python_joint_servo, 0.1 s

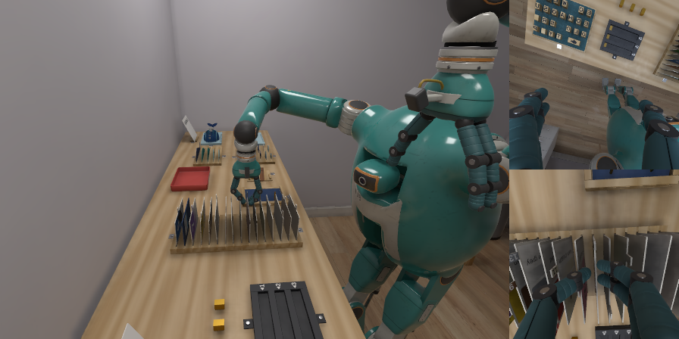R joints 97 70 -84 109 -84 79 74, 452 -220 113, -1 -1 -100, -97 26 1, 8, tips 0 -13 145, 12 12 146, -12 12 146. L joints 12 140 27 104 -36 95 -57, 328 292 407, 0 0 -100, 0 -100 0, 126, tips 0 75 145, 12 -74 147, -12 -74 147. Torso joints 464. Base. Camera 707 560 580, -31 -86 -40, -94 34 0
right.servo_j([1.692, 1.216, -1.459, 1.901, -1.460, 1.381, 1.293])
right.gripper.move(0.008)
right.move_thumb(0.000, -0.013, 0.145)
right.move_index(0.012, 0.012, 0.146)
right.move_middle(-0.012, 0.012, 0.146)
left.servo_j([0.207, 2.447, 0.476, 1.810, -0.631, 1.652, -0.992])
left.gripper.move(0.126)
left.move_thumb(0.000, 0.075, 0.145)
left.move_index(0.012, -0.074, 0.147)
left.move_middle(-0.012, -0.074, 0.147)
torso.move(0.464)
base.move(0.000, 0.000, 0.000)

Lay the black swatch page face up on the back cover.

right.servo_j([1.683, 1.197, -1.463, 1.887, -1.473, 1.372, 1.298])
right.move_index(0.012, 0.012, 0.147)
right.move_middle(-0.012, 0.012, 0.147)
